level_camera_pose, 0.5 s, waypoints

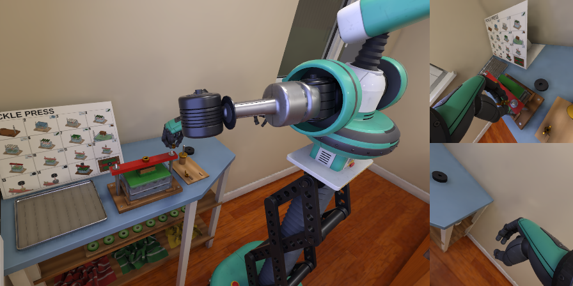R 339 564 1194, 0 100 -1, -77 0 64, 18, tips 15 30 125, 24 63 125, 6 63 126, -10 40 66, -21 39 60. L -86 514 795, 0 100 -1, 97 1 26, 8, tips 16 -33 124, 24 -55 125, 6 -57 125, -10 -43 56, -22 -42 51. Base. Camera 718, 8 52 85, 99 -15 0
R585641548500600499423500564018t500500500i500500500m500500500r500500500l500500500 L478629449500600499597501526008t500500500i500500500m500500500r500500500l500500500 B500500500

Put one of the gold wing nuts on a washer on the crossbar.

Rt500499500m500501500 L478631448499600499597501526000t501487496i499506498m500507497r499500501l501501501
